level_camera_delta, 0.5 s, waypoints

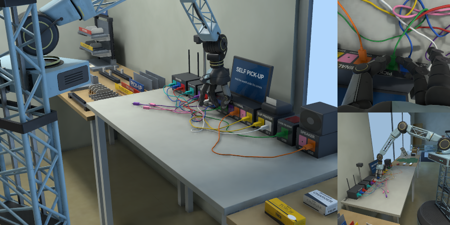R 205 648 1930, 8 100 3, -60 3 80, 10, tips 0 -19 175, 30 95 176, 0 14 177, -30 95 176. Base. Camera 705, -1 33 94, 100 4 0

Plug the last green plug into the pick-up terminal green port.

R499500500501501499490t500530484i500500499m500457473r500500500 B500500500
